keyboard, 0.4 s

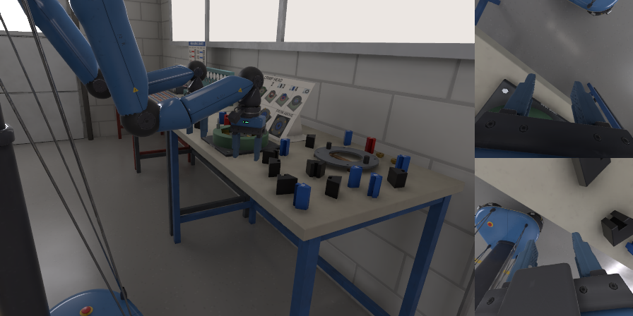R 40 308 884, 0 100 0, 95 0 -32, 56. L -143 309 1125, 0 100 0, -86 0 51, 56. Base. Camera 402, 1 34 94, 100 -4 0

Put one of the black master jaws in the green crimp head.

R> d21 f1 w24 q6 L> d4 s4
